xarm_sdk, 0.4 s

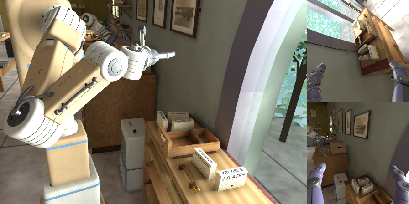R 290 -296 521, 62 78 -7, 78 -62 2, 126, tips 0 -74 146, 0 74 147. L 374 241 408, 39 -76 -52, -57 24 -78, 126, tips 0 75 146, 0 -74 147. Base. Camera -50 -974 667, 43 81 -40, 89 -45 5
right.set_servo_cartesian([289.8, -296.2, 521.3, 162.5, -85.8, 69.1])
right.set_gripper_position(850)
right.move_thumb(0.0, -74.4, 146.1)
right.move_index(0.0, 73.6, 146.7)
left.set_servo_cartesian([374.2, 240.5, 408.4, -123.8, -19.8, -139.7])
left.set_gripper_position(850)
left.move_thumb(0.0, 74.6, 146.0)
left.move_index(0.0, -74.1, 146.5)
base.move(0.0, 0.0, 0.0)

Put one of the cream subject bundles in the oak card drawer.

right.set_servo_cartesian([289.9, -296.2, 521.4, 161.8, -85.8, 69.7])
left.set_servo_cartesian([390.9, 291.6, 337.5, -142.1, 10.0, -165.6])
